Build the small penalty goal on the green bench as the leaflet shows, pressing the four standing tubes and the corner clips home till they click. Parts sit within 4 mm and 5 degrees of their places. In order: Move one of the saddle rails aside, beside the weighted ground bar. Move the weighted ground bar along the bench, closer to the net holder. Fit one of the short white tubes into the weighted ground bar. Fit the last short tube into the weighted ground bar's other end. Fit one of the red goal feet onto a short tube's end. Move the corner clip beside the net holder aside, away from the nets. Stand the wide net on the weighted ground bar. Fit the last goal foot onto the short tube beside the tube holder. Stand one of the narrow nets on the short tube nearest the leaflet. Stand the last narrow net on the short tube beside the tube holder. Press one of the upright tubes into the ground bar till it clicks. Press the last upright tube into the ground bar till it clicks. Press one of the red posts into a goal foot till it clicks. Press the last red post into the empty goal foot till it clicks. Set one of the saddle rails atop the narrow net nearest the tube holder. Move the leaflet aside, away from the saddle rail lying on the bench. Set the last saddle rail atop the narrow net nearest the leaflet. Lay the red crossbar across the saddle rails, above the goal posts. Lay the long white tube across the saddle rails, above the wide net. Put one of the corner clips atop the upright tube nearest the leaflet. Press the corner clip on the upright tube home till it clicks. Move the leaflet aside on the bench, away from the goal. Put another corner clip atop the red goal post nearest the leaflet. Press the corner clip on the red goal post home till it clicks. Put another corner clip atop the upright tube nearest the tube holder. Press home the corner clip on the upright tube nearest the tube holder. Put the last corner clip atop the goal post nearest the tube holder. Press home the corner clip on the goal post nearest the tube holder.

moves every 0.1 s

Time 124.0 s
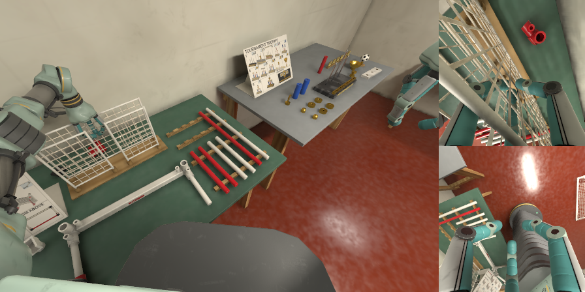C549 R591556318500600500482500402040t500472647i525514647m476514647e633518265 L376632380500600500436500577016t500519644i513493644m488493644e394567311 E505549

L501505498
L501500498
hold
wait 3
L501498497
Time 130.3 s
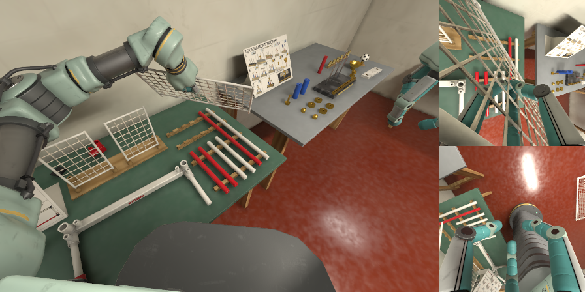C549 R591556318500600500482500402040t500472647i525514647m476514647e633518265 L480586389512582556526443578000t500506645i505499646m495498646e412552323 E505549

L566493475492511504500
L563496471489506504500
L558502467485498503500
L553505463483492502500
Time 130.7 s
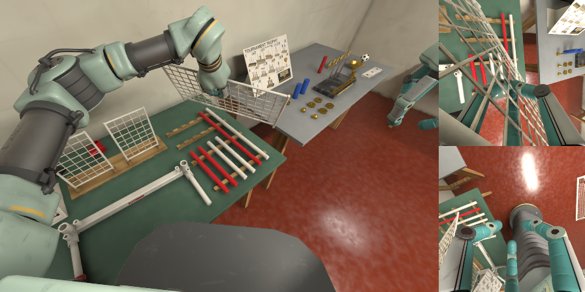C549 R591556318500600500482500402040t500472647i525514647m476514647e633518265 L503585380512589545536454581000t500506645i505499646m495498646e431546329 E505549

L548509459480486502500
L545511458478482502500
L544513457477480502500
L543513458477480501500
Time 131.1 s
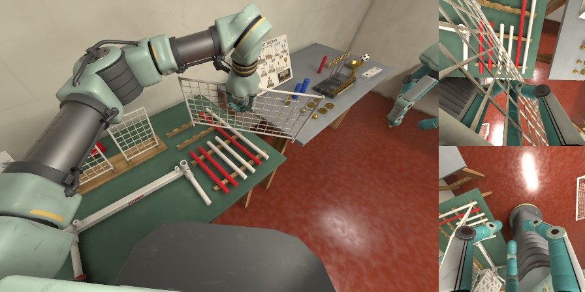C549 R591556318500600500482500402040t500472647i525514647m476514647e632518265 L520589365503598522519478596000t500506645i505499646m495499646e451544330 E505549

L537512463480483501500e551509495
L529509470484487501500e539510494
L517505481490492500500e525507496
Le513504498
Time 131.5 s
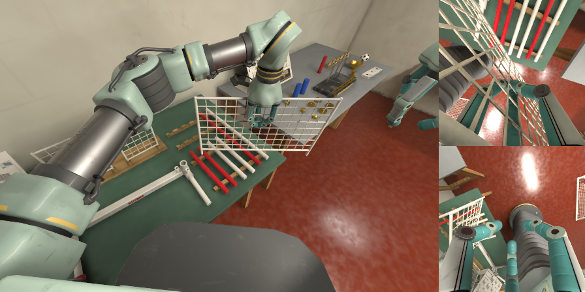C549 R591556318500600500482500402040t500472647i525514647m476514647e632518265 L531594353500600501502499600000t500506645i505499646m495499646e465547328 E505549

hold
hold
L498498499
hold
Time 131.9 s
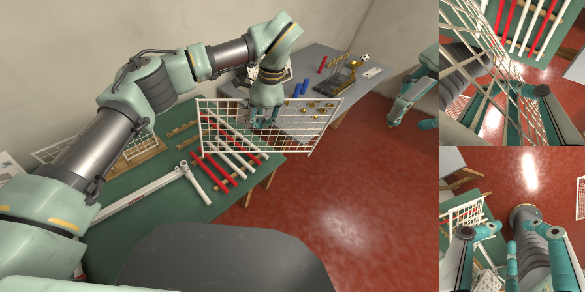C549 R591556318500600500482500402040t500472647i525514647m476514647e632518265 L532594353500600500501500600000t500506645i505499646m495499646e466547328 E505549

hold
L498498499
L497498500
hold
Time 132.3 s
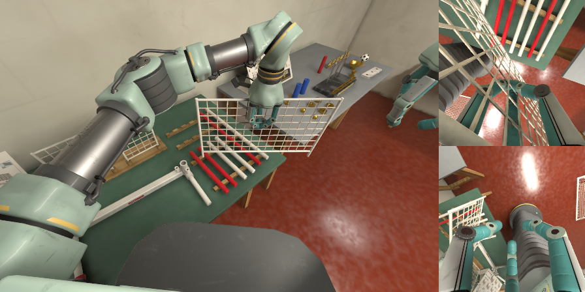C549 R591556318500600500482500402040t500472647i525514647m476514647e632518265 L531594353500600500501500600000t500506645i505499646m495499646e466547328 E505549

hold
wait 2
B500500501
B500500505
B500500511
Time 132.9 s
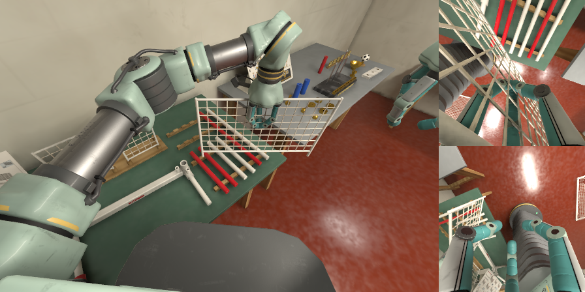C549 R591556318500600500482500402040t500472647i525514647m476514647e632518265 L531594353500600500501500600000t500506645i505499646m495499646e466547328 E505549

B500500517
B500500523
B500500529
B500500535
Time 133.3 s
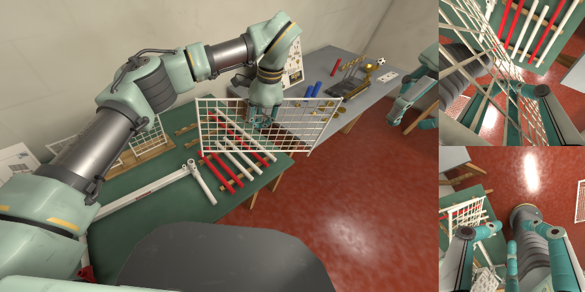C549 R591556318500600500482500402040t500472647i525514647m476514647e632518265 L531594353500600500501500600000t500506645i505499646m495499646e466547328 E505549

B500500541
B501501546
B501501552
L498499499 B500500557
